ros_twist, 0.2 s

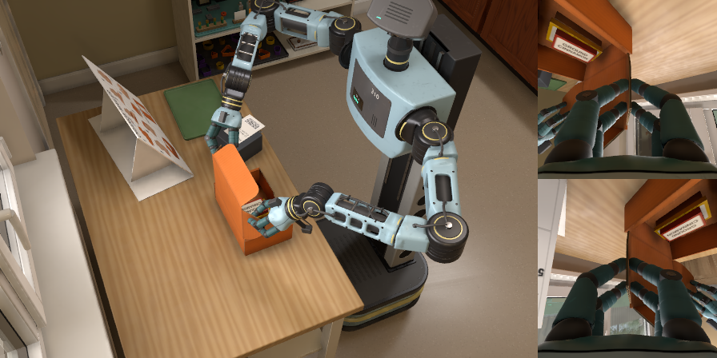R 530 -110 178, 49 49 -72, -70 72 1, 0, tips 19 -6 131, 19 8 130, -19 10 128, -19 -4 129. L 518 162 177, 52 -46 -72, 65 76 -1, 0, tips 19 9 130, 19 -4 130, -19 -6 130, -19 8 131. Base. Camera 868 1011 1477, -26 -58 -77, -92 39 1

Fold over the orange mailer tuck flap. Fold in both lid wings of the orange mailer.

right_twist: {linear: {x: -0.019, y: 0.045, z: 0.002}, angular: {x: -0.03, y: 0.05, z: -1.13}}
right_gripper: {position: 0.000}
right_thumb: {thumb_x: 0.000, thumb_y: 0.000, thumb_z: 0.000}
right_index: {index_x: 0.000, index_y: 0.000, index_z: 0.000}
right_middle: {middle_x: 0.000, middle_y: 0.000, middle_z: 0.000}
right_ring: {ring_x: 0.000, ring_y: 0.000, ring_z: 0.000}
left_twist: {linear: {x: -0.019, y: -0.043, z: 0.003}, angular: {x: 0.02, y: 0.03, z: 1.11}}
left_gripper: {position: 0.000}
left_thumb: {thumb_x: 0.000, thumb_y: 0.000, thumb_z: 0.000}
left_index: {index_x: 0.000, index_y: 0.000, index_z: 0.000}
left_middle: {middle_x: 0.000, middle_y: 0.000, middle_z: 0.000}
left_ring: {ring_x: 0.000, ring_y: 0.000, ring_z: 0.000}
cmd_vel: {linear: {x: 0.000, y: 0.000}, angular: {z: 0.00}}
